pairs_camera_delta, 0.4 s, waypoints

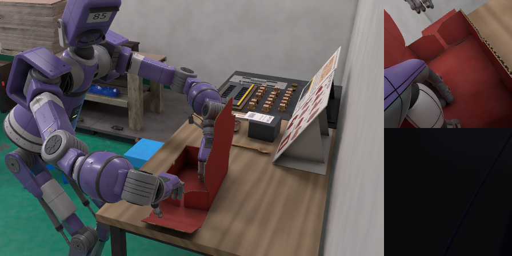R -73 206 1104, 8 74 67, 39 -64 66, 52, tips 15 14 124, 21 80 125, 4 80 125, -12 81 122. L 41 163 1393, -3 90 43, 15 -42 89, 28, tips 15 -24 123, 21 -66 124, 4 -67 124, -13 -70 122. Base. Camera 764, 4 -90 -43

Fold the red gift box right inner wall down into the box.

R: position x=+1 y=+50 z=+30 rotation rx=+0.4 ry=+0.1 rz=-0.3 grip=+1 thumb thumb_x=+0 thumb_y=+0 thumb_z=+0 index index_x=+0 index_y=+0 index_z=+0 middle middle_x=+0 middle_y=+0 middle_z=+0 ring ring_x=+0 ring_y=+0 ring_z=+0 | L: position x=-1 y=+11 z=+7 rotation rx=+0.0 ry=+0.0 rz=+0.3 grip=-15 thumb thumb_x=+0 thumb_y=-8 thumb_z=-1 index index_x=+0 index_y=+0 index_z=+0 middle middle_x=+0 middle_y=-1 middle_z=+0 ring ring_x=+0 ring_y=+0 ring_z=+0 | base forward=+0 left=+0 turn_left=+0.0
